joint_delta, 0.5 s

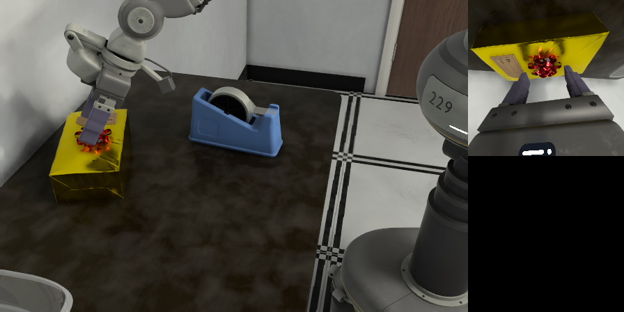R joints 17 78 -9 37 13 35 -6, 779 -266 94, 47 -17 -87, 33 94 0, 70. Torso joints 140. Camera 943 518 576, -41 -70 -59, -86 51 0

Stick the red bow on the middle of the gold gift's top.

R501505496466497529507460
